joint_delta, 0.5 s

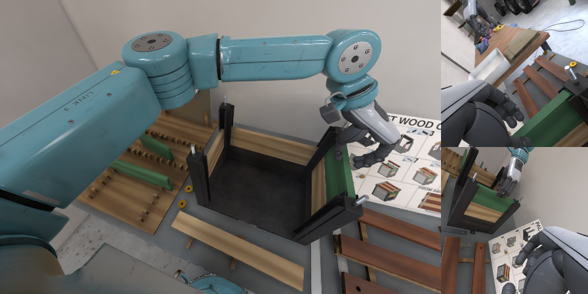R joints 88 95 -54 90 120 -89 -48, 399 -500 339, 0 0 -100, 64 76 0, 19, tips 17 23 106, 17 71 107, 6 44 74. L joints 108 -1 -88 72 108 -57 -19, 476 -164 271, 0 -3 -100, 0 100 -3, 24, tips 15 -27 125, 23 -66 126, 7 -66 126. Torso joints 236. Base. Head 20 49. Camera 171 27 559, 62 23 -75, 35 -94 0

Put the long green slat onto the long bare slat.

R498500498499500502498501t500500500i500500500m500500500 L560680471725445537693501t500501500i500500500m500500500 T501 B500500500 E499500
